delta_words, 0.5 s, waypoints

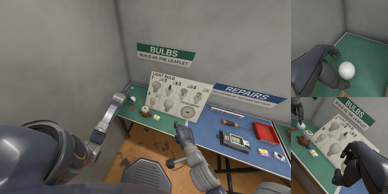R 169 550 193, -3 88 47, -6 -47 88, 20, tips 16 22 106, 17 71 107, 6 44 74, -10 40 66, -22 39 59. L -130 646 514, 39 89 25, 53 0 -85, 78, tips 15 0 124, 24 -93 125, 6 -93 125, -10 -40 66, -21 -39 60. Base. Camera 703, 0 78 63, 100 0 0

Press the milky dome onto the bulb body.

R right 0t500500500i500500499m500500500r500500500l500500500 L right 13 down 28 away 9 tipaway 0 close 1t500500500i500500500m500500500r500500500l500500500 B500500500
